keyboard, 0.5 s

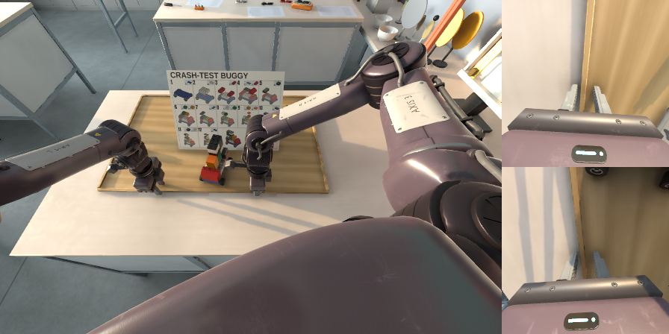R 23 661 337, 0 100 0, 1 0 100, 30. L -334 659 340, 0 100 1, 1 -1 100, 30. Base. Head -25 57. Camera 682, 0 84 55, 100 0 0

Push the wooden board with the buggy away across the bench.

R> r4 L> a2 r5 s1
